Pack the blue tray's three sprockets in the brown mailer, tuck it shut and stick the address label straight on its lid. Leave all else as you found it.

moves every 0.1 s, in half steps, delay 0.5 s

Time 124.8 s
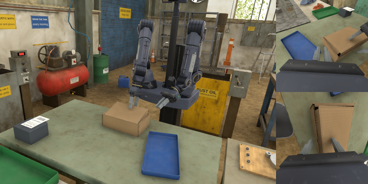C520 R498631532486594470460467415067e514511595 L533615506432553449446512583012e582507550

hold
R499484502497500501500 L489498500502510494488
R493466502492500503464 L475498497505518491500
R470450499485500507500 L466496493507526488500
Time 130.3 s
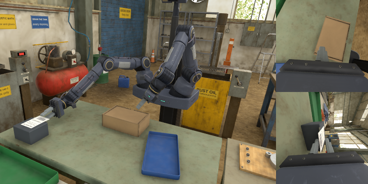C520 R376633493458518411493402484015e449573583 L504613498446583513523500597000e566515544

R504488501
R506476507
R511456517
R515440527
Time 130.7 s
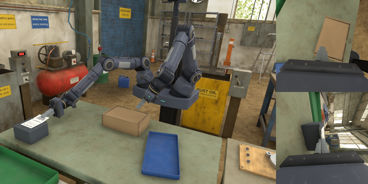C520 R376633493458518411492402484000e449573583 L504613498446583513523500597000e566515544

R531434536
R550444538
R573462539501500498500
R595476538
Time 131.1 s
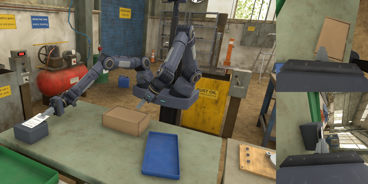C520 R377630494458518411492402484000e449570583 L504613498446583513523500597000e566515544

R602484537503500499500
R604488536
R606488536503500499500
R606488536
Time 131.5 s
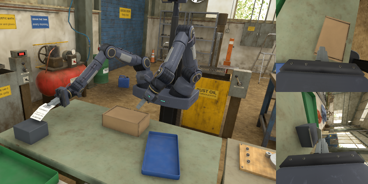C520 R385617501458518411492402484000e452553587 L504613498446583513523500597000e566515544

R609490535503498499500
R608492531503498499500
R608494526503500499500
R609498522503500499500
